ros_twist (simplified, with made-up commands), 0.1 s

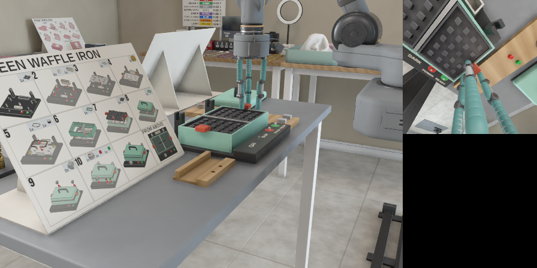R 479 -67 78, -1 1 -100, 100 0 -1, 40. Base. Camera 43 1014 355, 46 -83 -31, -88 -48 0

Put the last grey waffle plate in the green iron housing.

twist: {linear: {x: 0.000, y: 0.000, z: 0.000}, angular: {x: 0.00, y: 0.00, z: 0.00}}
gripper: {position: 0.050}
cmd_vel: {linear: {x: 0.000, y: 0.000}, angular: {z: 0.00}}
